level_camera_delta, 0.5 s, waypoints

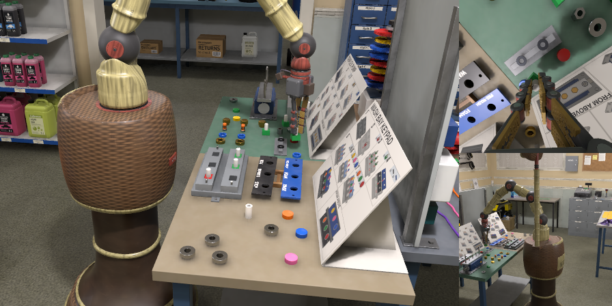R 238 591 1435, 1 100 0, 65 0 76, 11. Base. Camera 1498, 1 43 90, 100 -2 0

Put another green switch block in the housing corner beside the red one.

R405466378500433501489 B500500500
